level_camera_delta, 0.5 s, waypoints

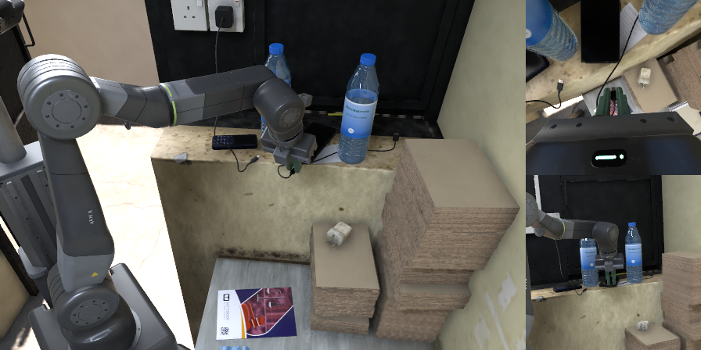R 70 597 750, 18 92 35, 89 0 -45, 10. Camera 1013, 0 64 77, 100 1 0

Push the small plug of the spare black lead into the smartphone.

R511511546488463510490
